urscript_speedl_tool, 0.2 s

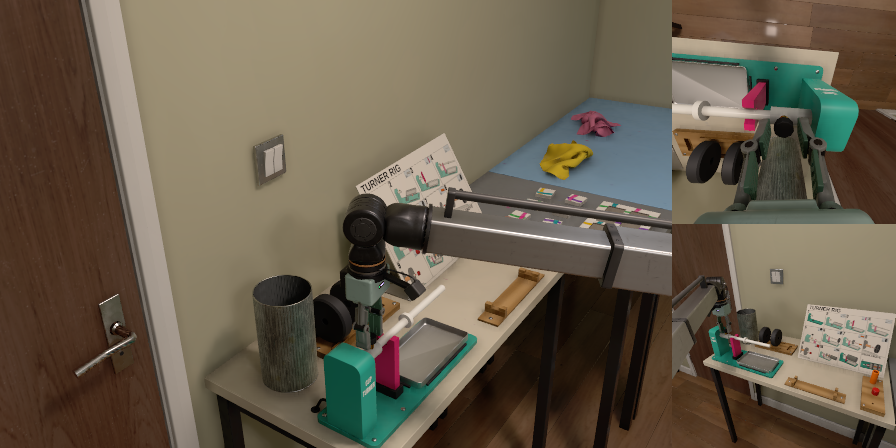R 25 740 1029, 0 100 0, -51 0 -86, 35. Camera 915, -2 45 89, 100 5 0

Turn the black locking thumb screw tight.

speedl(in_tool([-0.001, -0.002, -0.002, 0.00, 0.00, 0.35]), a=5)
rq_move(203)
